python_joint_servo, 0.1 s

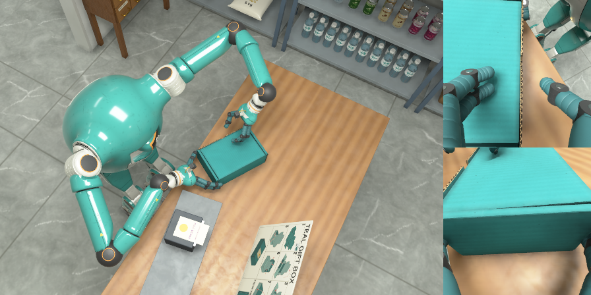R joints 82 51 -58 138 37 -49 132, 402 91 41, 33 83 -44, 93 -37 0, 126, tips 0 -88 137, 12 85 138, -12 83 141. L joints 130 103 -98 113 142 -80 8, 389 254 100, -23 -54 -81, -92 38 0, 56, tips 0 37 145, 12 -36 147, -12 -36 146. Torso joints 382. Base. Camera 803 -440 1572, -25 37 -89, 79 61 4
right.servo_j([1.425, 0.893, -1.011, 2.406, 0.648, -0.855, 2.310])
right.gripper.move(0.126)
right.move_thumb(0.000, -0.088, 0.137)
right.move_index(0.012, 0.085, 0.138)
right.move_middle(-0.012, 0.083, 0.141)
left.servo_j([2.267, 1.793, -1.711, 1.969, 2.475, -1.394, 0.142])
left.gripper.move(0.056)
left.move_thumb(0.000, 0.037, 0.145)
left.move_index(0.012, -0.036, 0.147)
left.move_middle(-0.012, -0.036, 0.146)
torso.move(0.382)
base.move(0.000, 0.000, 0.000)

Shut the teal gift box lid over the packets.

right.servo_j([1.422, 0.894, -1.012, 2.404, 0.648, -0.851, 2.309])
right.move_thumb(0.000, -0.078, 0.142)
right.move_index(0.012, 0.081, 0.140)
right.move_middle(-0.012, 0.069, 0.146)
left.servo_j([2.405, 1.787, -1.869, 1.970, 2.480, -1.377, 0.127])
left.move_middle(-0.012, -0.037, 0.147)
